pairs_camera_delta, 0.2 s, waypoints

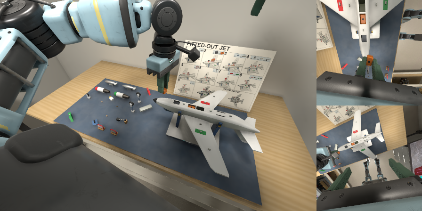R 207 -133 165, 0 69 72, 88 35 -33, 110. L 17 -65 433, -1 70 72, -58 58 -57, 17. Base. Head 29 46. Camera 491, 0 -69 -72

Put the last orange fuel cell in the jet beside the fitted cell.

R: position x=+0 y=+0 z=+0 rotation rx=+0.0 ry=+0.0 rz=+0.0 | L: position x=+55 y=+17 z=-4 rotation rx=+0.0 ry=-5.1 rz=-6.1 grip=-17 | base forward=+0 left=+0 turn_left=+0.0 | head pan=-0.1 tilt=-0.1
